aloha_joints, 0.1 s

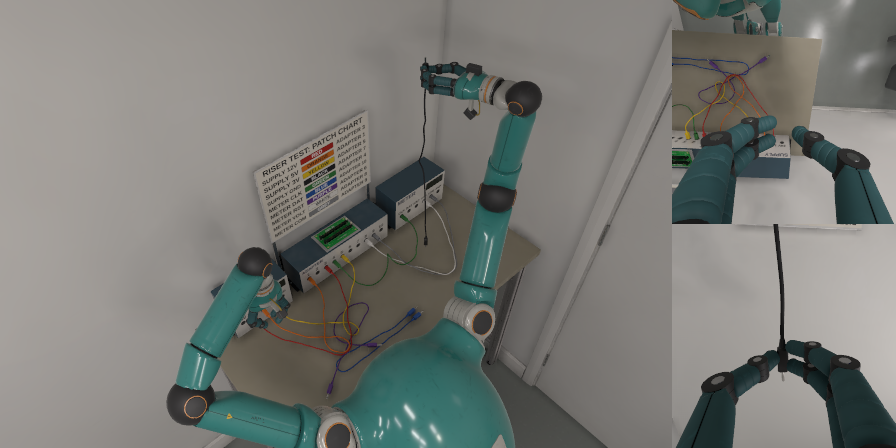R joints 168 74 -40 59 68 -100 -82, 393 -372 1646, 98 18 -8, -18 98 0, 6, tips 0 -13 144, 12 10 146, -12 9 146. L joints 158 77 -83 106 134 -110 -20, 350 185 1222, 6 0 -100, -1 100 0, 16, tips 0 17 145, 12 -16 146, -12 -17 147. Torso joints 412. Base. Camera -342 419 2305, 56 -37 -74, -62 -78 -8
[2.760, 1.351, -1.452, 1.848, 2.345, -1.911, -0.356, 0.13, 0.000, 0.017, 0.145, 0.012, -0.016, 0.146, -0.012, -0.017, 0.147, 2.938, 1.300, -0.690, 1.027, 1.190, -1.750, -1.425, 0.04, 0.000, -0.013, 0.144, 0.012, 0.010, 0.146, -0.012, 0.009, 0.146, 0.412, 0.000, 0.000, 0.000]

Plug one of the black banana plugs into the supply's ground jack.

[2.760, 1.351, -1.452, 1.848, 2.345, -1.911, -0.356, 0.13, 0.000, 0.017, 0.146, 0.012, -0.016, 0.146, -0.012, -0.016, 0.146, 2.938, 1.299, -0.690, 1.027, 1.190, -1.750, -1.425, 0.00, 0.000, 0.011, 0.132, 0.012, -0.011, 0.135, -0.012, -0.011, 0.136, 0.412, 0.000, 0.000, 0.000]
